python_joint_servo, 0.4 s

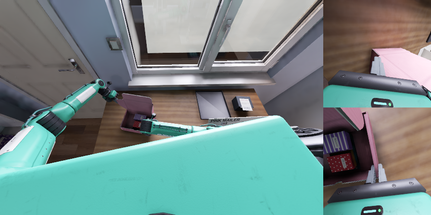R joints 21 12 -71 90 11 -86 92, 404 5 59, 20 -8 -98, -40 -92 0, 9. L joints 53 25 -72 47 96 -74 -13, 650 204 129, -23 -44 -87, -34 -80 50, 0. Torso joints 875. Base. Head -12 60. Camera 122 -15 889, 48 -10 -87, -21 -98 0
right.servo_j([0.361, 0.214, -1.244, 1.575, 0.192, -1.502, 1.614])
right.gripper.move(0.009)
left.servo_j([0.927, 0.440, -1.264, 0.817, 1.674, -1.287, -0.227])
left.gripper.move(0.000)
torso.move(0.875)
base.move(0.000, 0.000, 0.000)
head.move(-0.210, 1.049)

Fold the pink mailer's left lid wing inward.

right.servo_j([0.361, 0.216, -1.243, 1.574, 0.193, -1.497, 1.613])
right.gripper.move(0.000)
left.servo_j([0.729, 0.688, -1.185, 1.253, 1.632, -0.975, -0.167])
